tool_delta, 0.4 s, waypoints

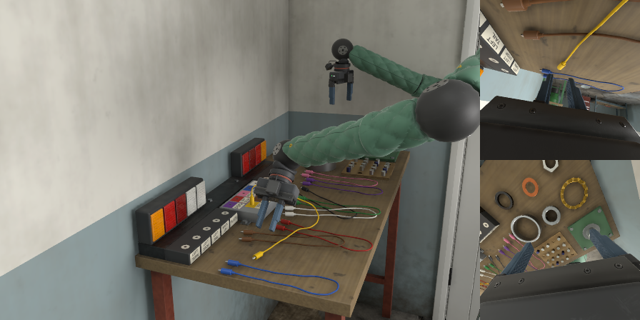R 418 349 1949, 0 100 0, 74 0 67, 110. L 53 531 1121, -34 75 -56, 89 7 -45, 28. Camera 604, -1 30 96, 100 3 0

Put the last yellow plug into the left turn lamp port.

R500500500500500500500 L506504572513493526500
